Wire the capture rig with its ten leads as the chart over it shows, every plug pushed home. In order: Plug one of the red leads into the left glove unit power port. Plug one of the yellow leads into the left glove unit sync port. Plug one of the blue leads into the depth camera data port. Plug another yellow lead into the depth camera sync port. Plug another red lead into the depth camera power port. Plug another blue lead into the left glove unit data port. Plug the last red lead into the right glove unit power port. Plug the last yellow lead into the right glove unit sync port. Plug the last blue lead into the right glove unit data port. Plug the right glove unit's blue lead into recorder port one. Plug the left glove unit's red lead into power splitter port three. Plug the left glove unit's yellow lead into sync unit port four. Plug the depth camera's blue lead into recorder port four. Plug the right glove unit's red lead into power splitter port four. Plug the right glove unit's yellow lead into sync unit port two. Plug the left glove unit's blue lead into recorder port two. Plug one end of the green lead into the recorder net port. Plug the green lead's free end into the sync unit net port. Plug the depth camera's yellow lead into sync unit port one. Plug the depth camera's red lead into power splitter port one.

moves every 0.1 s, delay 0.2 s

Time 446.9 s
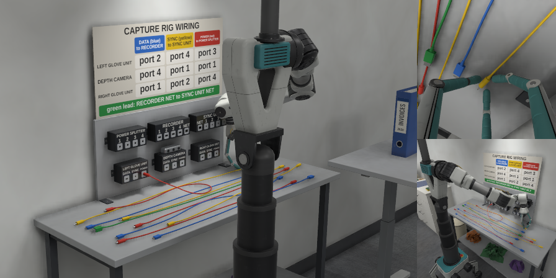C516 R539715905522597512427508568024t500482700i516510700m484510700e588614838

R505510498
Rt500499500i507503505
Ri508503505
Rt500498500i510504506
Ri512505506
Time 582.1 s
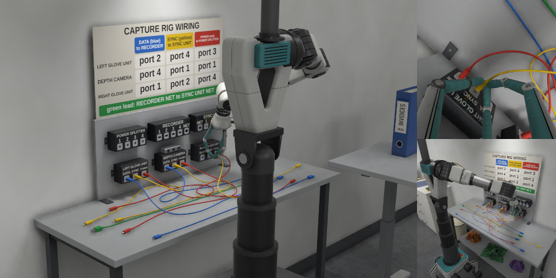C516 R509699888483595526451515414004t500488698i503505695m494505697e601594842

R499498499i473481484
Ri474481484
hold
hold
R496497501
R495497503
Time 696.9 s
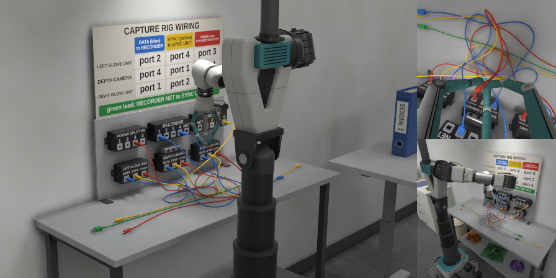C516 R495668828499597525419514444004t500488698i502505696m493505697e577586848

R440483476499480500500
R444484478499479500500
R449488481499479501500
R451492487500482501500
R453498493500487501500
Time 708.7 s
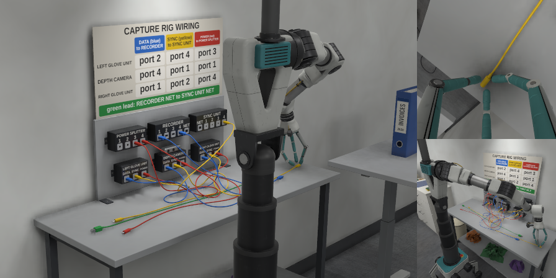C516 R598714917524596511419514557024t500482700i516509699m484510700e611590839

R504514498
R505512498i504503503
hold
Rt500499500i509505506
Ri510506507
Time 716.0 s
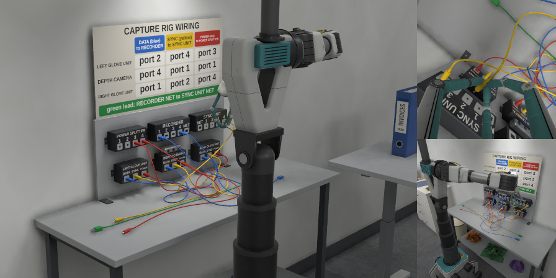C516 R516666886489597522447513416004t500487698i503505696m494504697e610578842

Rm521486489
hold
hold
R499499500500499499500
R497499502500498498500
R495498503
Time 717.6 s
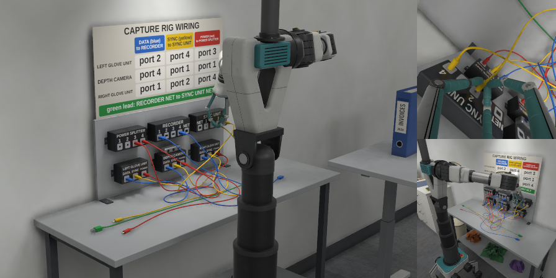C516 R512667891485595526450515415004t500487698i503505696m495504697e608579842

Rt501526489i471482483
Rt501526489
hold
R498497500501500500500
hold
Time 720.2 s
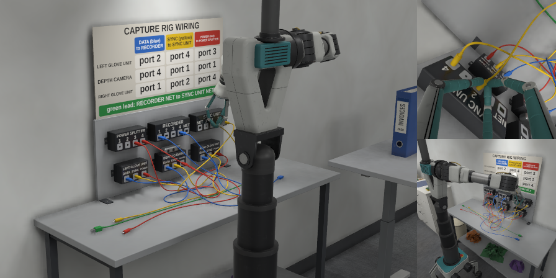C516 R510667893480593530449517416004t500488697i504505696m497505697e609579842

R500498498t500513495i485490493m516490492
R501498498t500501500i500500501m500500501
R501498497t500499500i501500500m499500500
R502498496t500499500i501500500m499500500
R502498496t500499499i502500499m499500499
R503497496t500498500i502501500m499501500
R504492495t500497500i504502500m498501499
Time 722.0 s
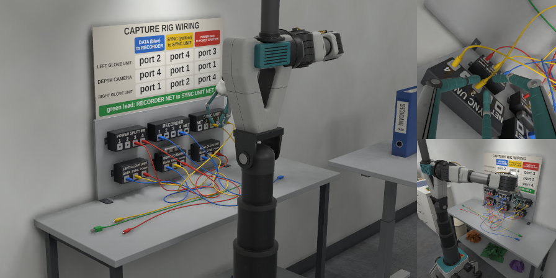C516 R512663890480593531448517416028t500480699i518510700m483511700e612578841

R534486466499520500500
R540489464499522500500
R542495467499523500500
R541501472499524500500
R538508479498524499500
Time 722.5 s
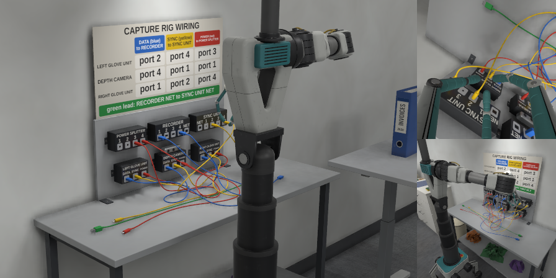C516 R527659878489593534427516433028t500480699i518510700m483510699e625575834

R535513485498524499500
R535518489498524499500
R536522491499524500500
R539525493499524500500
R540527494499523500500
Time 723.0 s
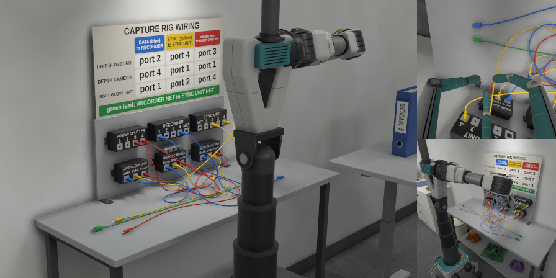C516 R544664871501594534408515463028t500480699i518510700m483510699e631575829

R539528495499523499500
R536528496499524499500
R531526497499524500500
R527525499499524500500
R525530503499524500500
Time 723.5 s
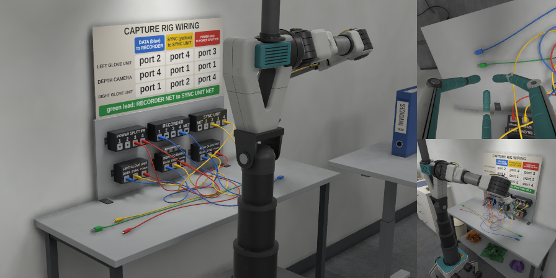C516 R561676869513595530401515497028t500480699i518510700m483510699e635574827

R525540507499523500500
R522546512499522500500
R517546515499520500500
R510539515500517500500
R505532513500514500500e481511513
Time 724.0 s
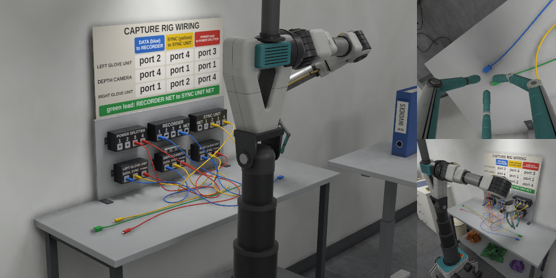C516 R573692872522595522406515531028t500480699i518510700m483510699e630578830

R502521509500510500500e485506510
R501510505
hold
hold
R500499498
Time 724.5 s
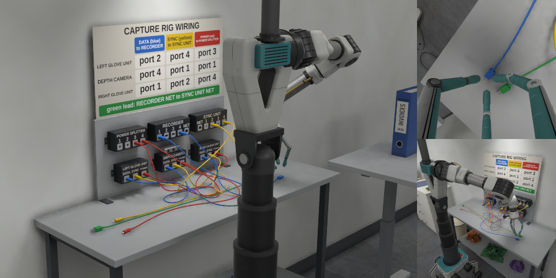C516 R575704876526595517413516546028t500480699i518510700m483510699e625581833

hold
R500499500
R505498508500499500500
R511498517500498500500
R515499522500497500500
R515499521501497500500
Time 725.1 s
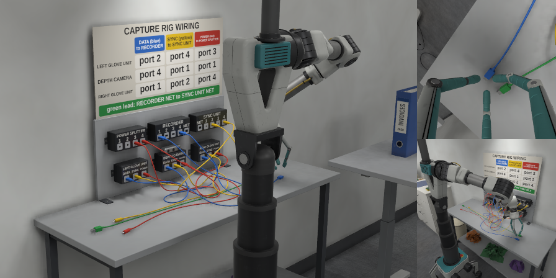C516 R576704878526595517412515546028t500480699i518510700m483510699e625581833

R510499514
hold
hold
hold
hold
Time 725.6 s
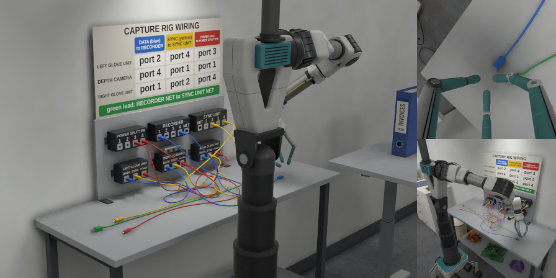C516 R580704885525595518411515543028t500480699i518510700m483510699e626581833

R499507498
R498515496499499500500
R494519491
R491517485
R488512480
R487507478
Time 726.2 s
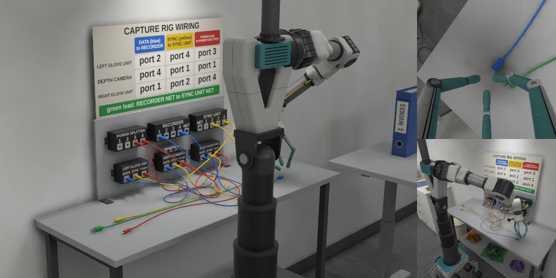C516 R579708885525595518411516543028t500480699i518510700m483510699e624582834

R490504483
R494505488
R498509494
R500514497
R502516498
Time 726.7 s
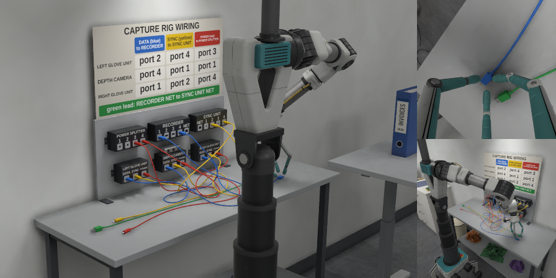C516 R575713877525595518411516542028t500480699i518510700m483510699e621585835

R504515499
R506512499i504503502
Ri508505504
Ri512507506
R505507500i514508507
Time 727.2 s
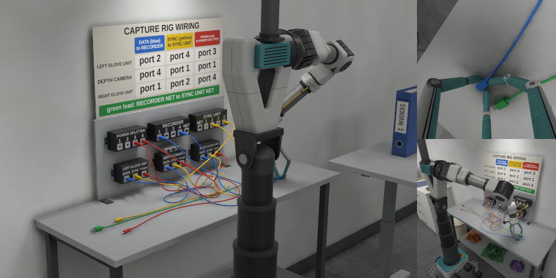C516 R575717877524595518411515542021t500480699i509505694m483510699e620587836

Ri516509508
Ri517510509m500500501
Rt500504500i507504506m503498500
Ri505503505m504498500
Rt500504500i504502505m505497500
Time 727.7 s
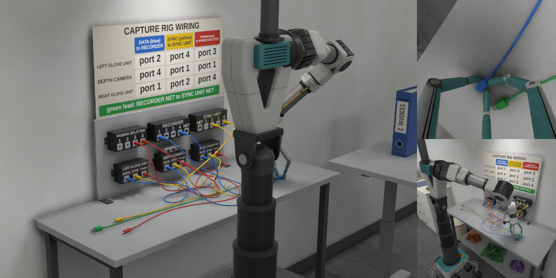C516 R575717877524595518410515542020t500480699i509505695m483510700e620587836

Rt500499500i504502505
Ri508505504
Rm505498500
hold
Rm504498500
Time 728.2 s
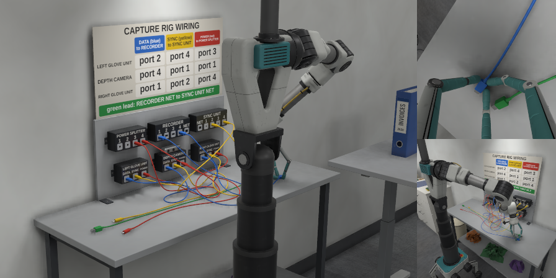C516 R575717877524595519410514542017t500480700i508503695m486508699e620587836

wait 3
Ri506505504m500499500
Rt500509497i497500501m510494497
Rt500516494i488494497m519488492
Rt500521493i483491494m526485489
hold
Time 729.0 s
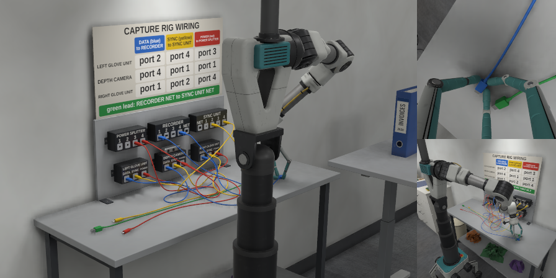C516 R575718877524595519411514542016t500481699i507504695m486508699e620587836

Rm522487491
Ri489490494
R502504497
R502502497
R502498497
R502494497
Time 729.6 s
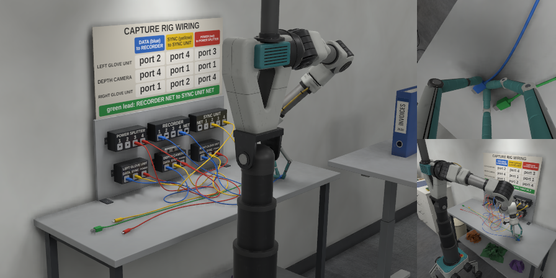C516 R576718877525595518411515542009t500484698i501505695m490507697e620587836

R501488498
R500481499t500516495i492491496m516488493
R499476499t500513496i495494498m510489496
R500474498
R500474498
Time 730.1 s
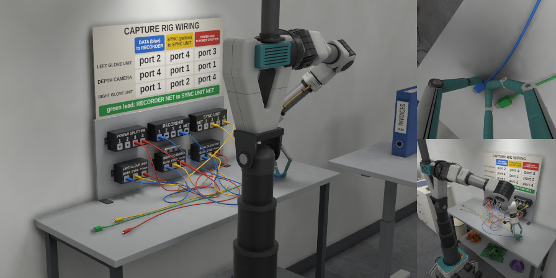C516 R576715877525595518411515542007t500484698i502504695m496508696e622586835

R500474498
R499478499
R500486498
hold
hold
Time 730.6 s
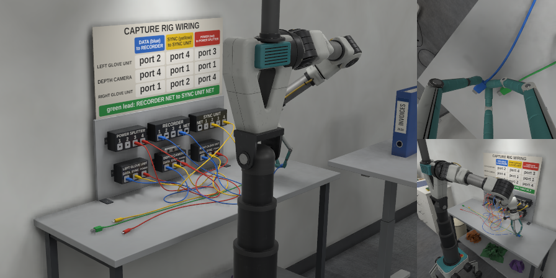C516 R576704877525595518411515542008t500484698i503504696m496508697e626581832

hold
R496486497500497500500
R491472494500493500500
R481460490500489500500
R474457486499487500500
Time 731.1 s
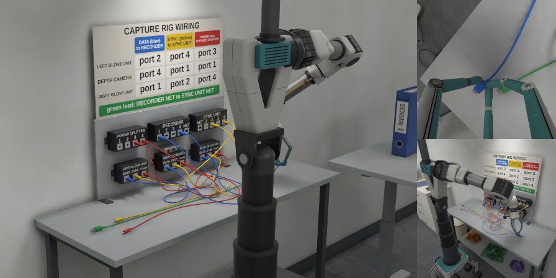C516 R576702877525595518410516541008t500484698i503504696m496508697e627581832

R468461484499485501500
R465469484499484501500
R462476482499481501500
R458480480499479501500
R453480478499478501500e487500510
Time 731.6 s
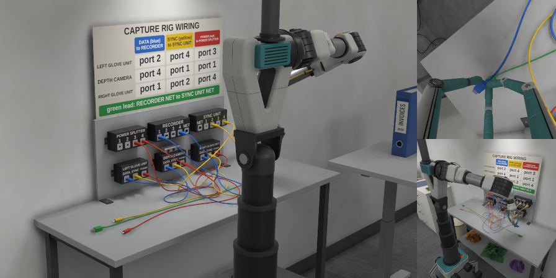C516 R563686871519596522403515521008t500484698i503504696m496508697e628578831

R447480475498477501500
R444480474498477501500
R442480473498477501500
R442480473499478502500
R442480473499478502500
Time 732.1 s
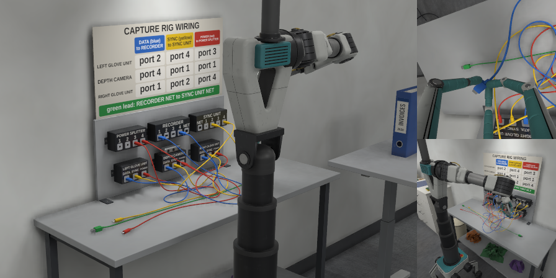C516 R541678862510596525402513487008t500484698i503504696m496508697e619579837

R442480473498477502500e465500516
R442480474498477502500
R442479474499477502500
R443479474499477502500
R443480474499477501500
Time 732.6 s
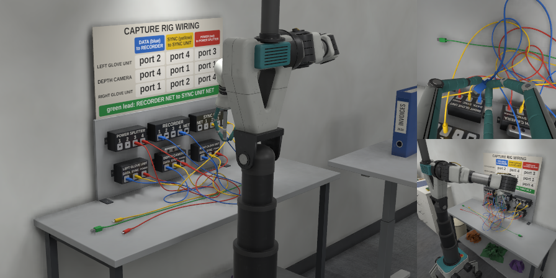C516 R515669851499597524412510454008t500484698i503504696m496508697e602580844

R444481475498478501500
R450484478498477502500t500513496i493493496m510489494
R457487483499478502500
R459492488499481502500e474495504
R458497493499486502500e469498503
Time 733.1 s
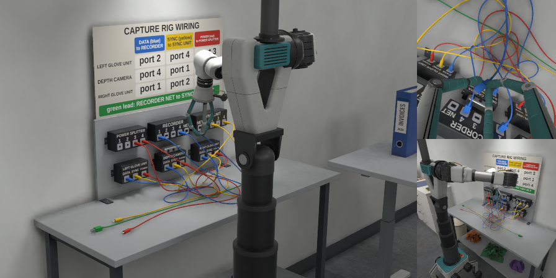C516 R491662840490597520432508427007t500484698i503504695m496508697e585580848

R459505501499490501500
R464511507500493501500
R474514511
R483513510500497501500
R491508507
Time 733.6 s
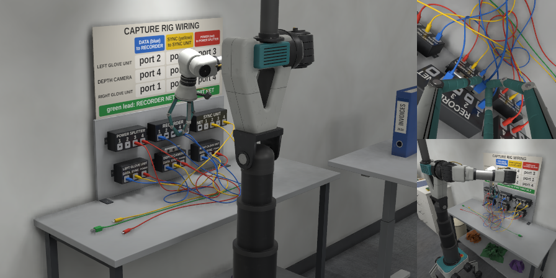C516 R473663839485598516446506416007t500484698i503504695m496508697e572581849

hold
R499500500
R500499498501500500500
hold
hold
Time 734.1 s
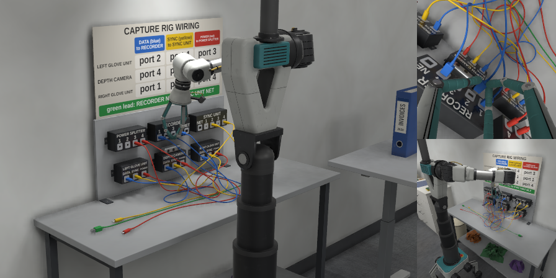C516 R470666842484597516448505415007t500484698i503504695m496508697e570582849

R498499500501501499500
R496500502502502499500
R494500503
R495499503
R496499503
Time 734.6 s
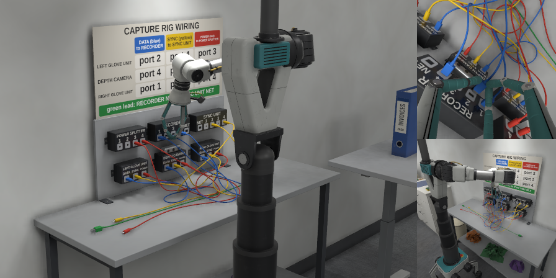C516 R469667843485597518447507416007t500484698i503504695m496508697e568582849

R496498503
R496498502
R496498502
R497498502i490494496m510488494
Rt500516495i488492494m512487493
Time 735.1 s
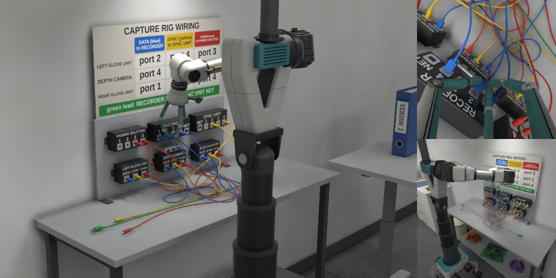C516 R468667844485597518447508416008t500484698i503504695m496508697e567582849

Rt500518494i485491493m515485492
Rt500519494i484490492m515484491
hold
hold
R496498502
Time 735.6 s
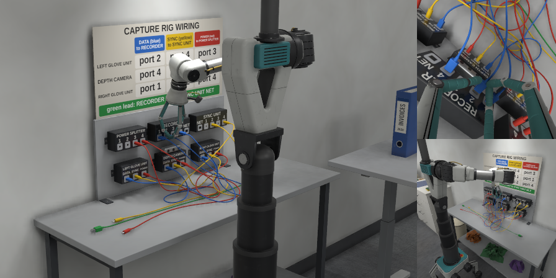C516 R468667845486597518446507416007t500484698i503504695m497508696e567582849

R494498503
R493498505
R492497505
R492497506
R490496507t501518494i482490492m512484492
R490497508
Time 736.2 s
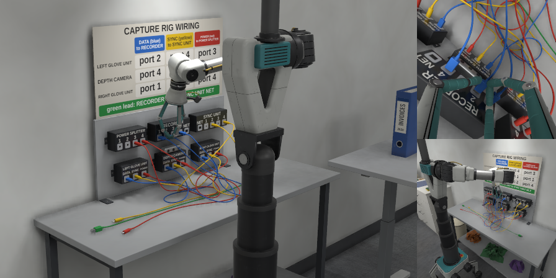C516 R467667846486597517446507416008t500484698i505504696m499508696e565582848

R490497507
Rt500519493i484489492m513484492
R493497506
R497498501
R501499497
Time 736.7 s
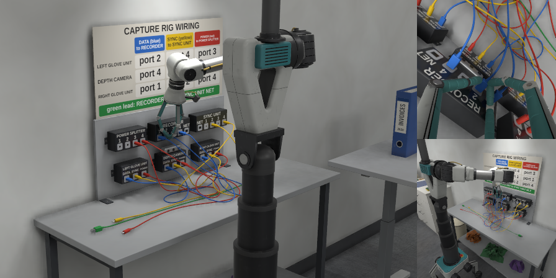C516 R465667847486598517446507416009t500484698i507505696m501509696e564582848

R501499496
R501499497
Ri485489493m514485491
hold
hold
